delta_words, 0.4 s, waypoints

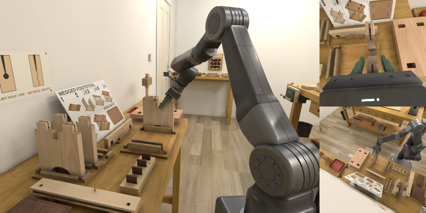R 16 275 1007, -58 80 15, 25 0 97, 50. Base. Camera 441, 0 27 96, 100 -1 0

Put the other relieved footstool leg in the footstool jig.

R left 11 up 45 near 1 tipaway 2
